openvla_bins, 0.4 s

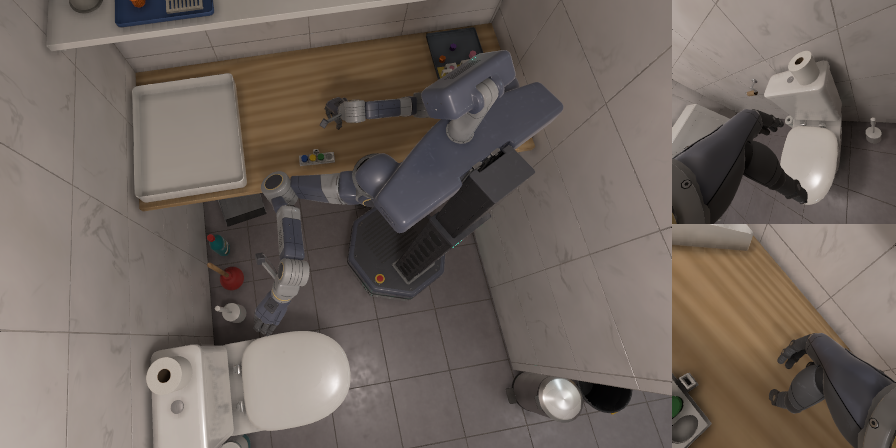R -5 -396 1489, -1 29 96, -46 -85 26, 42, tips 15 19 125, 24 75 126, 6 75 125, -10 40 64, -21 39 59. L -194 256 1166, 0 29 96, 65 -73 22, 96, tips 15 12 123, 21 -106 124, 4 -106 125, -13 -107 122, -28 -104 102. Base. Camera 2205, 0 -29 -96

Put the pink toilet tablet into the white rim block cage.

188 63 148 129 134 148 111 128 128 128 128 128 128 128 128 128 128 128 128 128 128 128 128 128 128 128 128 128 255 128 128 128 128 128 128 128 128 128 128 128 128 128 128 128 128 128 128
